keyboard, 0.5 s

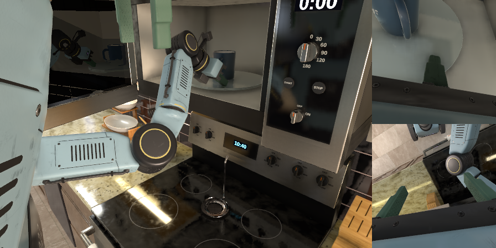R -61 20 358, 0 100 0, -53 0 85, 110. L 120 191 795, 64 59 50, 61 1 -79, 0. Camera 749, -1 39 92, 100 2 0

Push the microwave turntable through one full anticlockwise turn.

L> d37
